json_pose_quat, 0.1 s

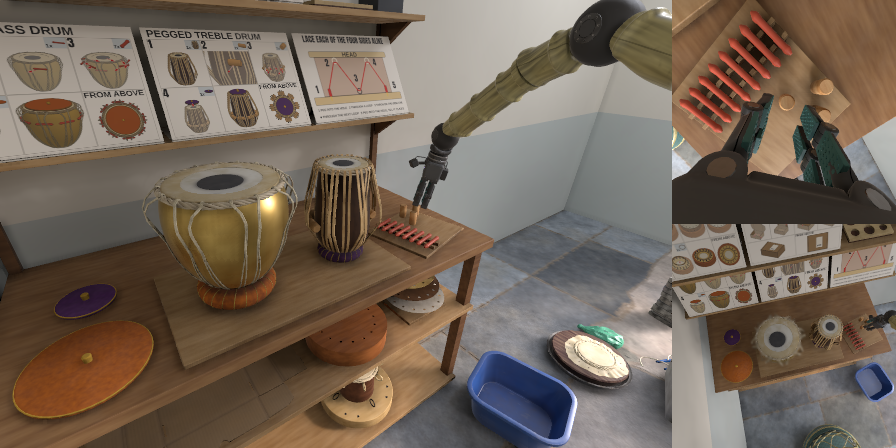R 922 -566 111, 18 11 -98, 50 -86 0, 38. Base. Camera 347 424 581, 63 -62 -46, -70 -72 1
{"arm": {"position": [0.922, -0.566, 0.111], "rotation": [0.028, -0.961, -0.258, -0.100], "gripper": 0.038}, "base": [0.000, 0.000, 0.000]}

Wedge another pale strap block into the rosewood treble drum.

{"arm": {"position": [0.921, -0.568, 0.098], "rotation": [0.028, -0.960, -0.259, -0.100]}}
